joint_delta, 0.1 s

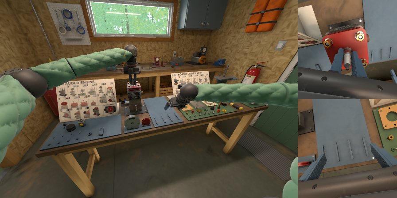R joints 114 73 -113 136 -119 70 -111, 647 -337 126, 57 0 -82, -1 -100 0, 106. L joints 100 13 -86 76 -82 98 -142, 860 -98 248, 0 0 -100, -43 -90 0, 20. Torso joints 524. Base. Camera 150 -28 518, 83 -22 -50, -26 -97 0

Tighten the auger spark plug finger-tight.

L500500499500500501504511 B500500500
